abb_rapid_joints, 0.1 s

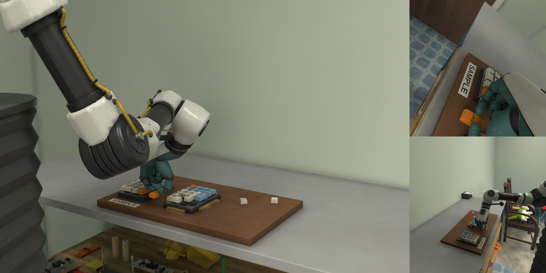R joints 5 24 95 57 -81 -61, 411 -274 54, 0 0 -100, 45 89 0, 6, tips 17 28 107, 19 55 108, 6 43 72, -9 41 64, -21 40 58. Torso joints 447. Base. Camera -771 -684 485, 95 23 -22, 23 -97 -1
MoveAbsJ [5.1,24.2,94.6,56.7,-80.9,-61.3], vmax, fine, tool0;
g_MoveTo 6.0;
Set_thumb [17.2,28.2,106.6];
Set_index [18.7,55.1,107.8];
Set_middle [6.3,43.2,72.1];
Set_ring [-9.4,40.7,64.3];
Set_little [-21.1,39.5,58.2];
Set_torso [446.9];
Set_base [0.0,0.0,0.0];

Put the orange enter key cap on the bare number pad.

MoveAbsJ [1.0,25.2,99.0,50.0,-71.1,-42.8], vmax, fine, tool0;
g_MoveTo 5.1;
Set_thumb [17.2,28.7,106.3];
Set_index [18.8,54.2,107.7];
Set_middle [6.2,43.2,71.9];
Set_ring [-9.5,40.9,64.3];
Set_little [-20.9,39.5,58.1];
